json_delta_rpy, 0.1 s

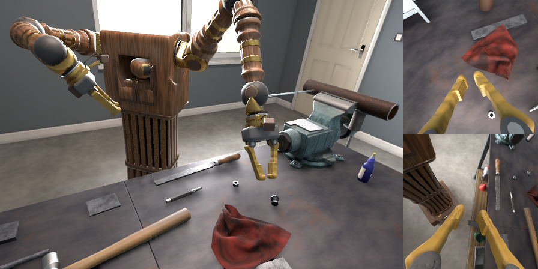R 435 97 196, -41 48 -78, 76 65 0, 28. L 494 570 111, 49 31 -81, 54 -84 1, 15. Camera 1008 523 457, -87 -22 -45, -27 96 6

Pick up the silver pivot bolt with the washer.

{"left": {"position": {"x": -4.5, "y": 1.6, "z": -0.6}, "rotation": {"roll": -0.5, "pitch": 1.4, "yaw": -7.0}}}
